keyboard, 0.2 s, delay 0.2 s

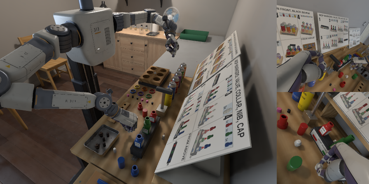R -48 558 447, 0 100 0, 100 0 5, 2, tips 15 33 124, 16 58 126, 6 44 71, -10 40 62, -21 39 56. L 159 317 805, -56 64 -52, -68 0 74, 0, tips 33 -78 95, 28 -110 121, 5 -40 64, -9 -38 59, -22 -37 55. Base. Camera 601, 0 60 80, 100 1 0

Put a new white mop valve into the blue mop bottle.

R> d17 r37 s30 l1 x2 middle 0 0 -2 little 0 1 -2
